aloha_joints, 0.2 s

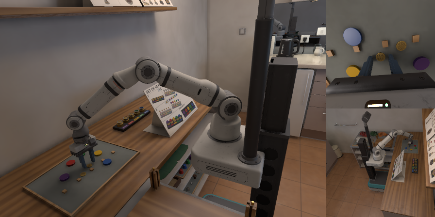R joints -37 54 71 0 55 43, 592 406 29, -1 0 -100, 10 99 0, 39. Torso joints 484. Base. Camera -135 900 625, 47 -79 -40, -87 -48 -8
[-0.651, 0.949, 1.241, 0.002, 0.957, 0.753, 0.36, 0.484, 0.000, 0.000, 0.000]

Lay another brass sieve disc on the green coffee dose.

[-0.651, 0.958, 1.243, 0.002, 0.944, 0.753, 0.36, 0.484, 0.000, 0.000, 0.000]
